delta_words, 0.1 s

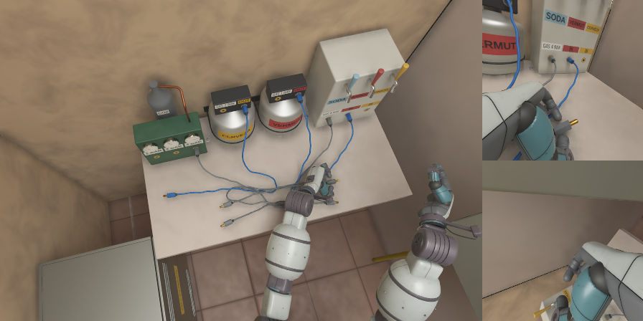R 574 884 337, -10 -25 96, 63 73 26, 17, tips 24 32 133, 25 85 136, 9 54 93. L 362 1240 391, 68 74 3, 4 0 -100, 17, tips 24 -32 133, 25 -84 135, 9 -54 91. Base. Camera 1243, 0 93 37, 100 0 0

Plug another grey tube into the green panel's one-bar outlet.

R right 1 down 1 tipaway 0 open 1t500500500i500500500m500500499 L right 1 down 5 near 1 tipaway 0t500500500i500500500m499499502 B500500500
